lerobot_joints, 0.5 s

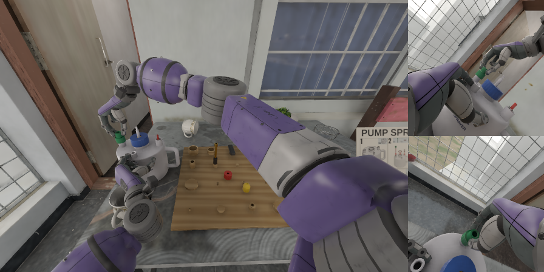R joints 134 32 -91 52 106 -63 -20, 714 -188 194, -1 -1 -100, 79 62 -1, 16, tips 14 30 124, 23 62 125, 7 60 125, -10 40 65. L joints 85 2 -80 91 -38 -66 160, 594 -201 132, 61 -78 -13, -79 -58 -20, 42, tips 15 -8 125, 15 -85 125, 6 -44 74, -10 -40 66. Torso joints 287. Base. Head -48 31. Camera 182 -67 442, 58 -64 -51, -74 -67 0
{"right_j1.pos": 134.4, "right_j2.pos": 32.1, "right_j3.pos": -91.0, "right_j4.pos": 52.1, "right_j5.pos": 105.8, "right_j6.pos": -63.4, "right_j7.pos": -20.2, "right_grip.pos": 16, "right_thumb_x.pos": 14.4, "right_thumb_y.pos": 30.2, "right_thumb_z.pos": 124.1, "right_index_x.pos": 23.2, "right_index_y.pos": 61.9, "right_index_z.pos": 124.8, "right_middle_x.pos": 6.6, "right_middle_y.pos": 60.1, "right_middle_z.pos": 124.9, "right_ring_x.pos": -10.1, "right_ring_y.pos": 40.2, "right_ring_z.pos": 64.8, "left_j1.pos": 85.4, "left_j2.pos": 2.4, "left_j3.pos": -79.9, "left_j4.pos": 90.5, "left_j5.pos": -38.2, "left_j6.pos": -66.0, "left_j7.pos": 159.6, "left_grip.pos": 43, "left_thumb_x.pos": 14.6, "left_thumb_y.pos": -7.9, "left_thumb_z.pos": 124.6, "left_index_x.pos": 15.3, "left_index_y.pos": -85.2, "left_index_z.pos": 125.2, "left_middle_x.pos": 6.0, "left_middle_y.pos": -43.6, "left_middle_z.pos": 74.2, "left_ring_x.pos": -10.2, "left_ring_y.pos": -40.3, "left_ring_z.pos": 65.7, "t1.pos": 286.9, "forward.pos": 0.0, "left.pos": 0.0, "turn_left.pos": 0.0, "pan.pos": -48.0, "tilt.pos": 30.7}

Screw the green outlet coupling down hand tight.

{"right_j1.pos": 144.0, "right_j2.pos": 28.8, "right_j3.pos": -108.4, "right_j4.pos": 67.9, "right_j5.pos": 77.9, "right_j6.pos": -67.2, "right_j7.pos": 59.2, "right_grip.pos": 0, "right_thumb_x.pos": 17.1, "right_thumb_y.pos": 43.9, "right_thumb_z.pos": 119.9, "right_index_x.pos": 22.8, "right_index_y.pos": 57.3, "right_index_z.pos": 123.6, "right_middle_x.pos": 5.8, "right_middle_y.pos": 53.9, "right_middle_z.pos": 121.9, "right_ring_x.pos": -10.1, "right_ring_y.pos": 40.7, "right_ring_z.pos": 59.4, "left_j1.pos": 85.1, "left_j2.pos": 2.3, "left_j3.pos": -79.9, "left_j4.pos": 90.2, "left_j5.pos": -37.8, "left_j6.pos": -65.8, "left_j7.pos": 159.9, "left_grip.pos": 41, "left_thumb_x.pos": 14.6, "left_thumb_y.pos": -7.8, "left_thumb_z.pos": 124.5, "left_index_x.pos": 12.2, "left_index_y.pos": -81.1, "left_index_z.pos": 125.2, "left_middle_x.pos": 6.0, "left_middle_y.pos": -43.6, "left_middle_z.pos": 74.3, "left_ring_x.pos": -10.2, "left_ring_y.pos": -40.2, "left_ring_z.pos": 65.8, "t1.pos": 287.9, "forward.pos": 0.0, "left.pos": -0.1, "turn_left.pos": 0.0, "pan.pos": -47.9, "tilt.pos": 30.7}
